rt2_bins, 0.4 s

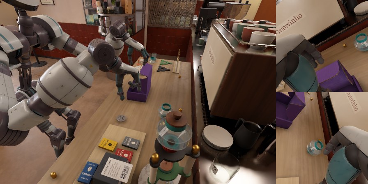R 778 -246 298, 16 -13 -98, 63 78 0, 58, tips 21 4 153, 22 112 154, 9 54 93. L 759 111 303, 9 2 -100, -100 3 -9, 68, tips 22 -14 153, 30 -102 154, 6 -102 155. Base. Camera 891 -807 693, -11 82 -57, 99 15 1

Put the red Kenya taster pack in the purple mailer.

0 128 128 128 128 128 128 130 128 128 128 128 128 128 128 128 128 128 128 128 128 128 128 108 128 128 128 128 128 128 128 128 128 139 98 132
